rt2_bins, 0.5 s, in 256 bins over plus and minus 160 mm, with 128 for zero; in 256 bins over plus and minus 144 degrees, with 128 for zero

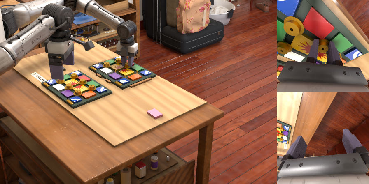R 460 -203 358, 0 0 -100, 0 -100 0, 94. L 518 495 50, 0 0 -100, 98 -19 0, 24. Base. Camera 941 -1415 991, -17 85 -49, 98 19 -1

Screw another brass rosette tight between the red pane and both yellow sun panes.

0 128 128 128 128 128 128 0 128 127 128 128 128 73 216 128 128 128
